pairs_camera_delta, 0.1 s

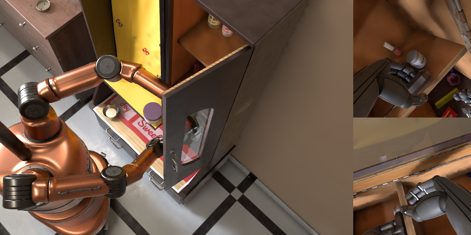R 97 49 1619, 51 -65 -55, 84 25 49, 13, tips 12 27 104, 18 52 105, 3 52 105, -11 53 103. L 114 -36 1609, 3 39 92, -75 62 -24, 36, tips 13 -15 104, 18 -63 106, 3 -63 105, -10 -64 102. Camera 2425, 3 -39 -92

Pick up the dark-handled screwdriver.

R: position x=+0 y=+0 z=+0 thumb thumb_x=+0 thumb_y=+0 thumb_z=+0 index index_x=+0 index_y=+0 index_z=+0 middle middle_x=+0 middle_y=+0 middle_z=+0 ring ring_x=+0 ring_y=+0 ring_z=+0 | L: position x=+1 y=+2 z=+4 rotation rx=+0.0 ry=+0.1 rz=-0.1 grip=+1 thumb thumb_x=+0 thumb_y=+0 thumb_z=+0 index index_x=+0 index_y=+0 index_z=+0 middle middle_x=+0 middle_y=-1 middle_z=+0 ring ring_x=+0 ring_y=+0 ring_z=+0
